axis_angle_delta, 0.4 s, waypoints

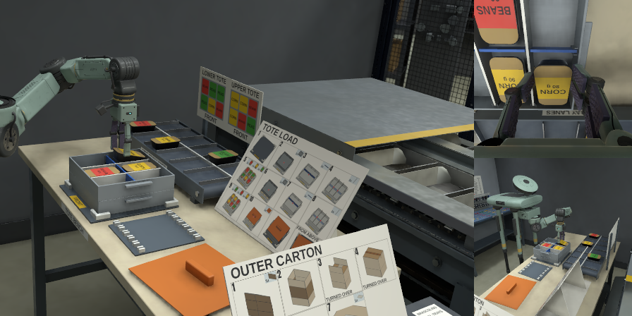R 577 -115 947, 0 0 -100, -1 100 0, 58. Base. Camera -78 -1677 1549, 54 77 -34, 84 -54 9

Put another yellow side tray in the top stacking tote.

position: 0.1 0.0 -0.9; rotation: -0.03 -0.13 -0.99 0.4; gripper: 5.4
base: 0.0 0.0 0.0
